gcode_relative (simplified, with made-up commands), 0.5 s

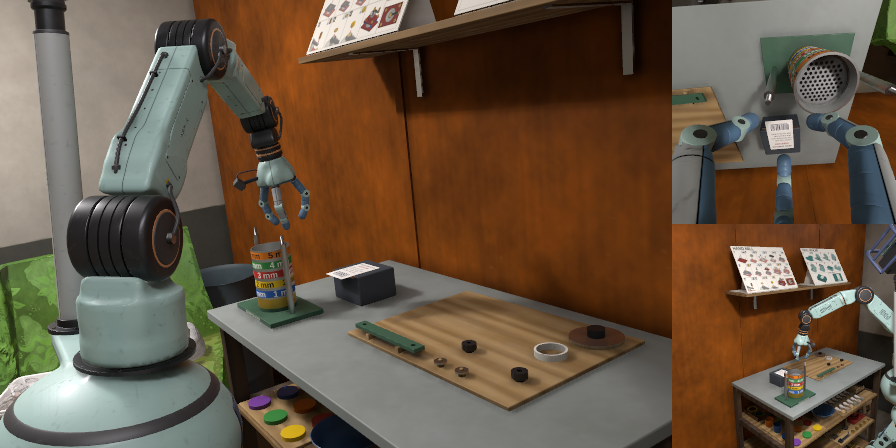R 429 437 239, 15 2 -99, 55 83 10, 59, tips 0 -40 147, 32 18 147, -31 18 147. Base. Camera -178 -878 498, 48 86 -19, 85 -50 -12

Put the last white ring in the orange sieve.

G91 G1 X41.2 Y-104.7 Z-27.2 A0.4 B1.7 C-3.6 S25.1
M100 (thumb) 0.0 14.3 0.1
M100 (index) -9.2 -5.2 0.1
M100 (middle) 9.1 -5.0 0.1
